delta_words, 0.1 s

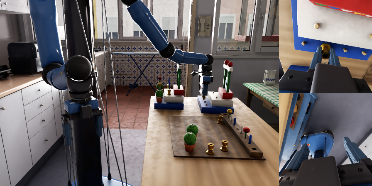R -181 330 654, 0 100 0, -83 0 -56, 94. L 440 409 1441, -1 100 -1, -15 -1 -99, 21. Base. Camera 495, 0 27 96, 100 0 0

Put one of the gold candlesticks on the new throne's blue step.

R right 0 L left 1 down 10 close 21 B500500500
